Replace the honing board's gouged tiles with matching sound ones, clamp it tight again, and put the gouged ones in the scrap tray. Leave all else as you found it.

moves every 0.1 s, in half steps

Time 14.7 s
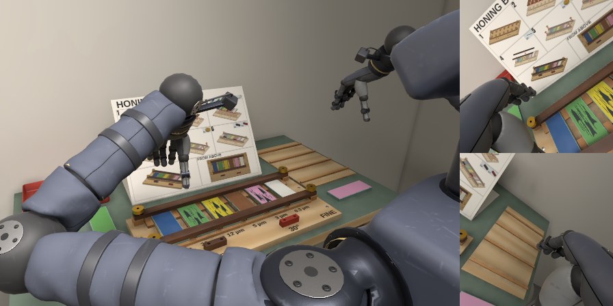C525 R581570473500600500455500589096t515488623i521606624m504606625r487607622l472604602e657566433 L467585410500600500545500411096t515512623i521394624m504394625r487393622l472396602e436570328

hold
B495500500
B483500500
B473500500
B471500500
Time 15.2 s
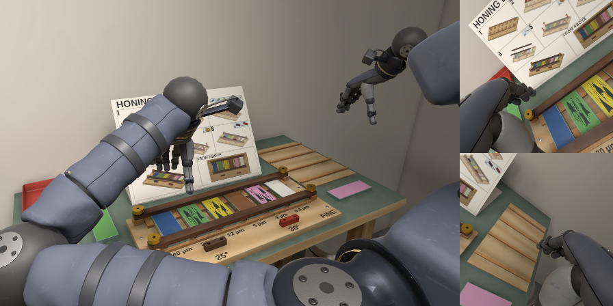C525 R584570466500600500455500589096t515488623i521606624m504606625r487607622l472604602e660566427 L471585403500600500545500411096t515512623i521394624m504394625r487393622l472396602e438570322

B481500500
hold
hold
hold
hold
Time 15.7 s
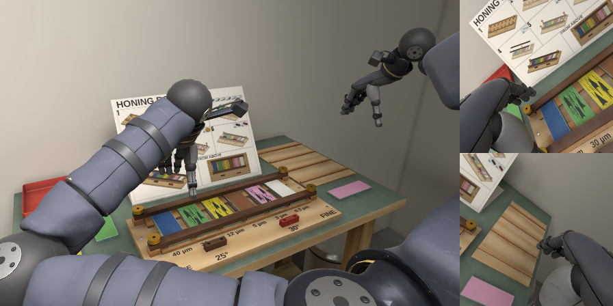C525 R585570464500600500455500589096t515488623i521606624m504606625r487607622l472604602e662566423 L472586401500600500545500411096t515512623i521394624m504394625r487393622l472396602e441570318

hold
hold
hold
hold
hold
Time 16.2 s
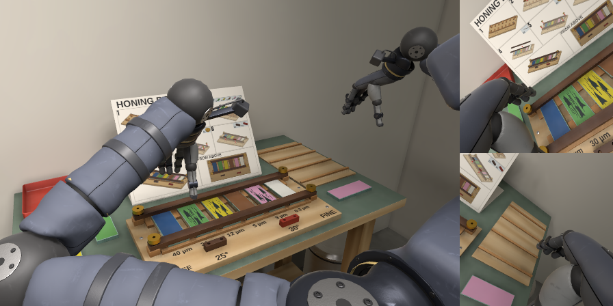C525 R586570463500600500455500589096t515488623i521606624m504606625r487607622l472604602e662566423 L472585400500600500545500411096t515512623i521394624m504394625r487393622l472396602e441570318

hold
hold
R496502498500500503500
R490502498496502508500
R485504494495504512500
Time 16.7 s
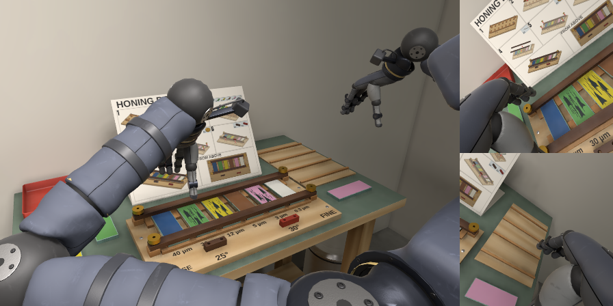C525 R584570462496600499456499590096t515488623i521606624m504606625r487607622l472604602e662566423 L472585400500600500545500411096t515512623i521394624m504394625r487393622l472396602e441570318

R479506491491504518500
R473506486490506522500e507506496
R469504485486508527500e509504495
R463504481482508531500e509506495
R459502477477510535500e509508495
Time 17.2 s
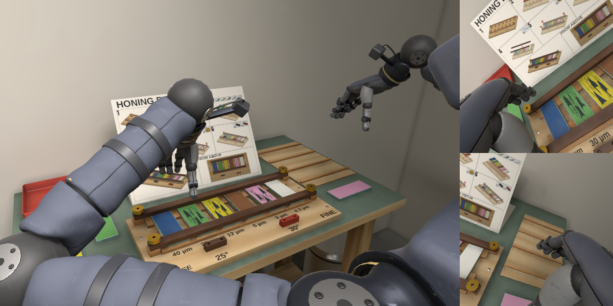C525 R575571458472595487461501592096t515488623i521606624m504606625r487607622l472604602e664568422 L473585400500600500545500411096t515512623i521394624m504394625r487393622l472396602e441570318

R457500474472512542500e510512494
R454496471468514545500e516518491
R455490468461516546500e512514493
R455484465455518549500e514512491
R458478465449520551500e517512489
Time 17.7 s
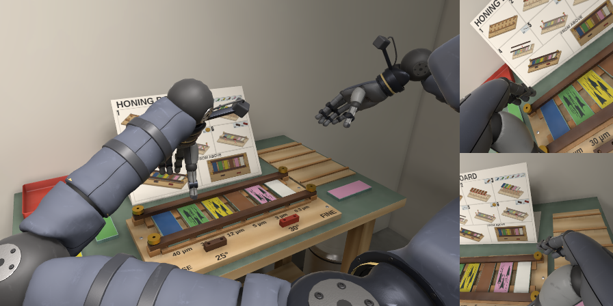C525 R561567448433565465471521594096t515488623i521606624m504606625r487607622l472604602e667571420 L472585400500600500545500411096t515512623i521394624m504394625r487393622l472396602e441570318

R460472465442520552500e519514489
R467466467434520553500e520516486
R474460472427520553500e520518486
R480454480420520554500e517516486
R488452486413520552500e517514486
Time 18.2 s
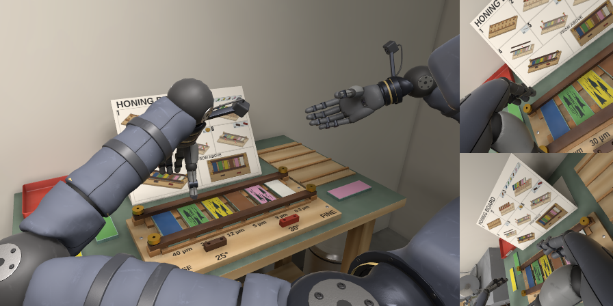C525 R552554441408496460467563570096t515488623i521606624m504606625r487607622l472604602e672576417 L472585400500600500545500411096t515512623i521394624m504394625r487393622l472396602e441570318

R496454493408518552500e520512483
R504454502403516553500e521510482
R509452514396512553500
R512452521389508557500
R514452530384504561500
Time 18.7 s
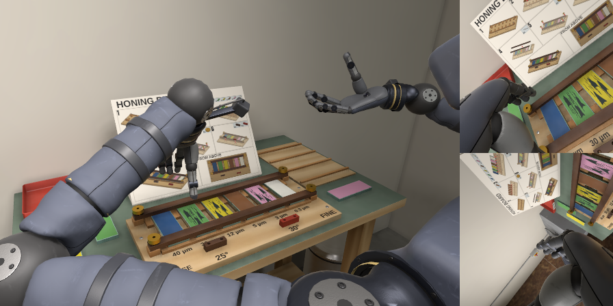C525 R555539445426433510433574502096t515488623i521606624m504606625r487607622l472604602e676578413 L473585400500600500545500411096t515512623i521394624m504394625r487393622l472396602e441570318

R514456535379500565500
R512466542378496566500
R507480549378494563500
R504504554380496559500
R503526553383498557500
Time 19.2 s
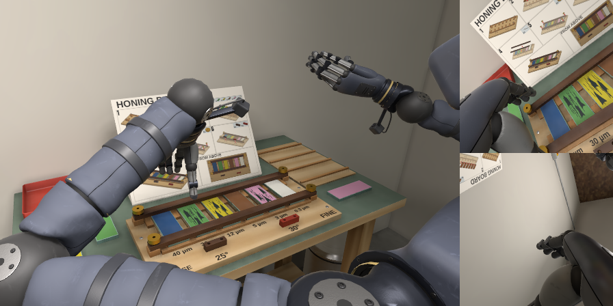C525 R559535461463456582411493456096t515488623i521606624m504606625r487607622l472604602e674578415 L472585400500600500545500411096t515512623i521394624m504394625r487393622l472396602e441570318

R502550548385502553500e482498515
R499568540388506547500e482494515
R499582527391510542500e479494515
R497596513396514535500e479498515
R500600500402520530500e483494514
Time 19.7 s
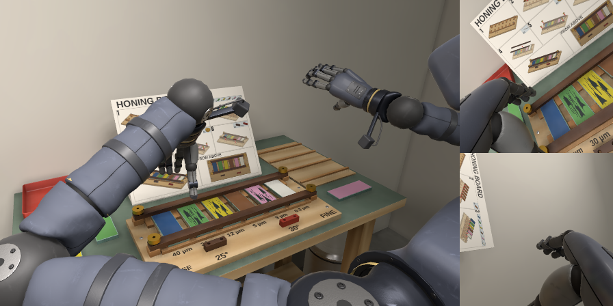C525 R559560469474538589426433507096t515488623i521606624m504606625r487607622l472604602e668578419 L472585400500600500545500411096t515512623i521394624m504394625r487393622l472396602e441570318

R503604487408524525500e480492514
R506600476415526520500e482494513
R511596467422528513500e483496511
R516588460430530507500e481492511
R520578455436530502500e485488510
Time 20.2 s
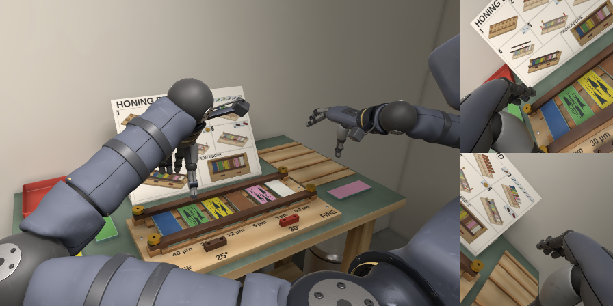C525 R562585461481584551444448565096t515488623i521606624m504606625r487607622l472604602e664577422 L472585400500600500545500411096t515512623i521394624m504394625r487393622l472396602e441570318

R523570452443528498500e484492509
R524558454454528495500e486494509
R525550455460526492500e488494507
R523540459467522491500e490492506
R522532464472520492500
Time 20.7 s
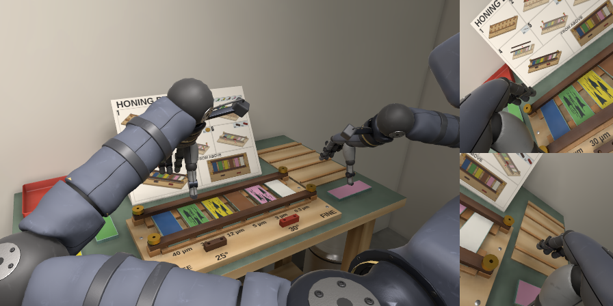C525 R569602446494599512465486593096t515488623i521606624m504606625r487607622l472604602e661575424 L472585400500600500545500411096t515512623i521394624m504394625r487393622l472396602e441570318

R521524469477516491500
R516518476482512491500
R511512483489510493500
R508508488493506495500
hold
